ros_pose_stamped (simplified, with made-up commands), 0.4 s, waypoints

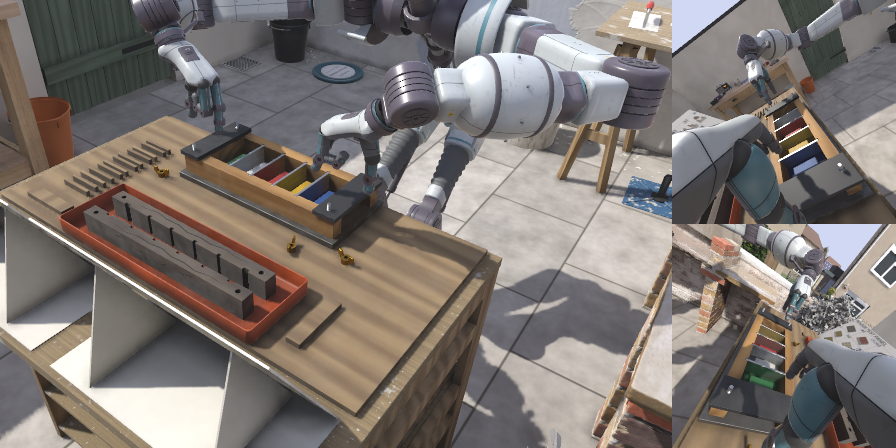R 737 -201 954, 2 7 -100, 25 97 7, 66, tips 21 -2 153, 21 115 154, 8 54 93. L 741 175 957, -1 -8 -100, -8 99 -8, 67, tips 22 1 153, 22 -119 156, 8 -54 93. Base. Camera 1564 713 1571, -67 -44 -60, -58 81 4
right_pose: {position: {x: 0.7373, y: -0.2009, z: 0.9544}, orientation: {x: 0.125, y: 0.991, z: 0.036, w: 0.007}}
right_gripper: {position: 0.0660}
right_thumb: {thumb_x: 0.0214, thumb_y: -0.0020, thumb_z: 0.1534}
right_index: {index_x: 0.0214, index_y: 0.1147, index_z: 0.1544}
right_middle: {middle_x: 0.0084, middle_y: 0.0542, middle_z: 0.0929}
left_pose: {position: {x: 0.7410, y: 0.1754, z: 0.9575}, orientation: {x: 0.038, y: -0.998, z: 0.039, w: 0.006}}
left_gripper: {position: 0.0674}
left_thumb: {thumb_x: 0.0218, thumb_y: 0.0012, thumb_z: 0.1531}
left_index: {index_x: 0.0219, index_y: -0.1190, index_z: 0.1560}
left_middle: {middle_x: 0.0082, middle_y: -0.0543, middle_z: 0.0929}
base: {forward: 0.0000, left: 0.0000, turn_left: 0.000}

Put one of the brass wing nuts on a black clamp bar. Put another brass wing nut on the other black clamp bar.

right_pose: {position: {x: 0.7612, y: -0.2168, z: 0.9538}, orientation: {x: 0.275, y: 0.961, z: 0.037, w: 0.017}}
right_gripper: {position: 0.0421}
right_thumb: {thumb_x: 0.0214, thumb_y: 0.0152, thumb_z: 0.1533}
right_index: {index_x: 0.0212, index_y: 0.0971, index_z: 0.1545}
right_middle: {middle_x: 0.0084, middle_y: 0.0542, middle_z: 0.0927}
left_pose: {position: {x: 0.7822, y: 0.1696, z: 0.9566}, orientation: {x: 0.107, y: -0.994, z: 0.037, w: -0.001}}
left_gripper: {position: 0.0454}
left_thumb: {thumb_x: 0.0211, thumb_y: -0.0163, thumb_z: 0.1530}
left_index: {index_x: 0.0215, index_y: -0.1053, index_z: 0.1548}
left_middle: {middle_x: 0.0084, middle_y: -0.0542, middle_z: 0.0933}
